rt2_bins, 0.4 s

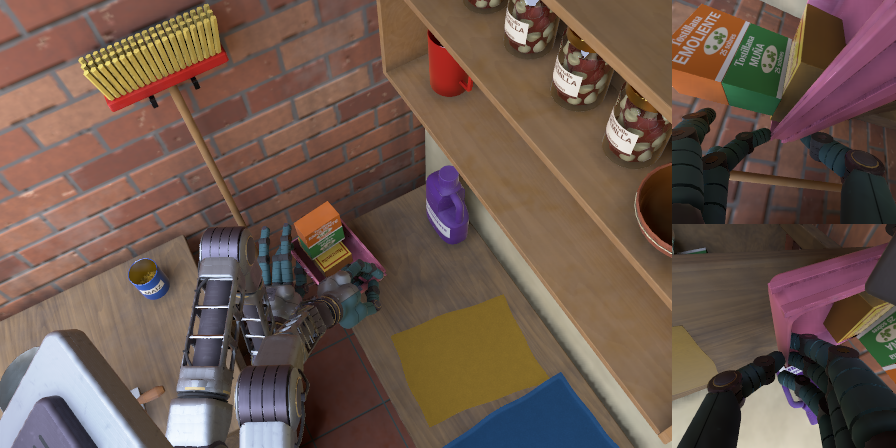R 579 596 115, 64 38 -67, -14 91 39, 0, tips 0 -12 231, 37 7 232, 0 17 236, -37 1 230. L 421 800 91, 57 81 -12, 18 -26 -95, 47, tips 0 41 231, 37 -125 232, 0 -34 233, -37 -124 232. Camera 338 -171 1798, 12 50 -85, 89 -44 -13

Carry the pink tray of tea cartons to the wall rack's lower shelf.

0 127 128 153 128 129 125 255 128 128 128 128 128 128 128 128 128 128 128 128 129 129 153 128 127 126 215 128 128 128 128 128 128 128 128 128 128 128 128
